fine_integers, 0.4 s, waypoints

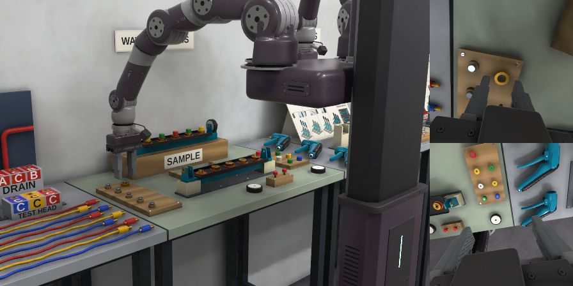R 377 -356 1076, 0 0 -100, 0 -100 0, 94. L 540 281 853, 1 0 -100, 1 -100 0, 38. Base. Camera -739 1107 1298, 71 -66 -23, -68 -73 0
37651,-35631,107609,-31411,-3,28,9400,54029,28063,85344,-31397,-143,-191,3752,0,0,0

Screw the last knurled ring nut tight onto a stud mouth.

37670,-35628,107604,-31412,-3,37,9400,54232,27990,82959,-31395,-143,-173,3752,8,-6,-1
